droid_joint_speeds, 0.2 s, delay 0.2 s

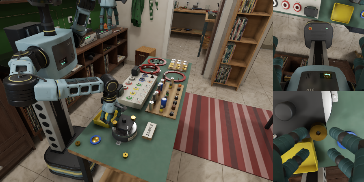R joints 98 56 -106 101 -88 80 -26, 483 -260 105, 0 0 -100, -33 -94 0, 30, tips 19 -23 131, 19 23 131, -19 22 131, -19 -23 131. L joints 154 -6 -128 46 -18 111 -46, 412 0 510, 0 0 -100, 0 -100 0, 112, tips 19 66 131, 19 -66 131, -19 -66 131, -19 66 131. Torso joints 674. Base. Camera 702 -811 680, -14 82 -56, 98 19 3

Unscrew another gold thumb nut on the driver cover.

[-0.05, -0.07, 0.05, -0.10, 0.00, 0.01, 1.11, 0.94, 0.000, 0.009, 0.000, 0.000, -0.010, 0.000, 0.000, -0.007, 0.000, 0.000, 0.007, 0.000, 0.00, 0.00, 0.00, 0.01, 0.00, 0.00, 0.00, 0.00, 0.000, 0.000, 0.000, 0.000, 0.000, 0.000, 0.000, 0.000, 0.000, 0.000, 0.000, 0.000, 0.000, 0.000, 0.000, 0.00]
